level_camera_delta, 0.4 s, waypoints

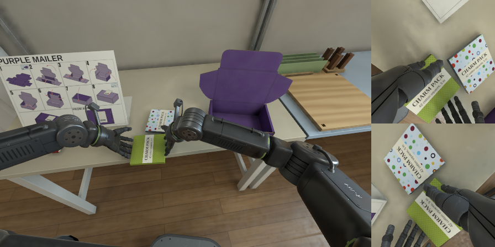R -121 469 326, -96 27 8, 28 92 28, 41, tips 58 74 73, 28 120 81, 5 133 80, -19 125 77, -41 104 69. L -166 469 323, 94 27 20, 31 -92 -23, 41, tips 58 -73 73, 29 -121 81, 5 -133 80, -20 -126 77, -41 -104 68. Base. Head 5 50. Camera 1379, 0 77 64, 100 0 0

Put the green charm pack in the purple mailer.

R502427500500500502499i500502497m497498503r500499502 L505428501500500498498t500500500i500498497m498502503r501503504l500500500
